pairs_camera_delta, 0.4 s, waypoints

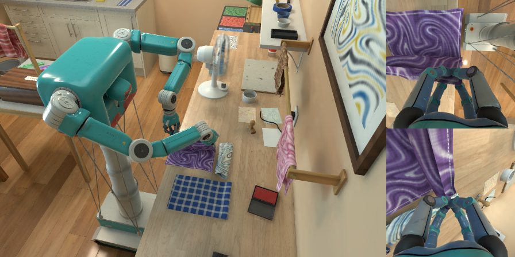R 97 60 1398, 27 24 93, 87 -47 -13, 3, tips 0 -8 121, 1 0 117, 0 8 121, -10 0 122. L -102 23 1416, 9 78 62, -84 40 -38, 1, tips 0 8 121, 7 0 121, 0 -6 120, -8 0 121. Base. Camera 2011, -1 -73 -69

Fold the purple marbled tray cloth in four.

R: position x=-5 y=+36 z=-4 rotation rx=+0.0 ry=-0.4 rz=+0.4 grip=-3 thumb thumb_x=+0 thumb_y=+9 thumb_z=-6 index index_x=-8 index_y=+0 index_z=-5 middle middle_x=+0 middle_y=-15 middle_z=-9 ring ring_x=+18 ring_y=+0 ring_z=-11 | L: position x=-7 y=+39 z=-4 rotation rx=+3.9 ry=-1.1 rz=+1.0 grip=-1 thumb thumb_x=+0 thumb_y=-9 thumb_z=-5 index index_x=-14 index_y=+0 index_z=-9 middle middle_x=+0 middle_y=+13 middle_z=-8 ring ring_x=+15 ring_y=+0 ring_z=-9
